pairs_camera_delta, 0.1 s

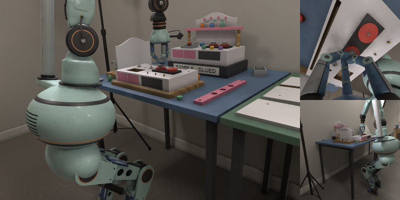R 52 -172 1062, 7 93 35, -67 30 -68, 6, tips 0 -10 143, -7 1 136, -11 -11 140. Base. Camera 1060, -7 -94 -32

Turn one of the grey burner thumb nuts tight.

position x=-3 y=+4 z=-4 rotation rx=-0.6 ry=-0.2 rz=+0.4 grip=+2 thumb thumb_x=+0 thumb_y=-10 thumb_z=+4 index index_x=+12 index_y=+2 index_z=+11 middle middle_x=+4 middle_y=+15 middle_z=+7 | base forward=+0 left=+0 turn_left=+0.0
